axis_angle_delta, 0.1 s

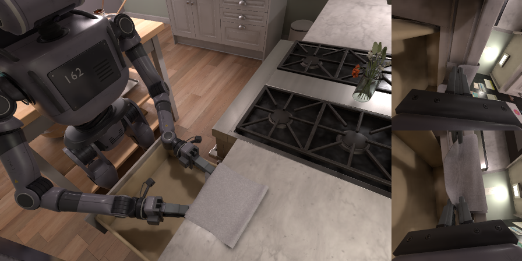R 581 -139 850, 87 47 -10, 9 5 99, 14. L 582 23 869, 99 -13 -9, 10 1 100, 2. Camera 833 -293 1537, -45 50 -74, 83 55 -13

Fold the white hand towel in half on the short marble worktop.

right position: -0.1 0.1 -0.8
left position: -0.1 0.1 -0.3; gripper: 0.0
